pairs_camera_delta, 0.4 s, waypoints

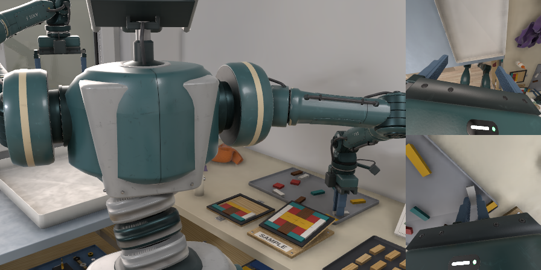R 395 217 1290, -2 95 30, 8 30 -95, 16. L -406 -163 1280, -1 95 30, 95 -8 30, 110. Base. Camera 611, 1 -95 -30

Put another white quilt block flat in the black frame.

R: position x=-10 y=-19 z=+2 rotation rx=-0.1 ry=-1.1 rz=-0.4 grip=-3 | L: position x=+0 y=+0 z=+0 | base forward=+0 left=+0 turn_left=+0.0
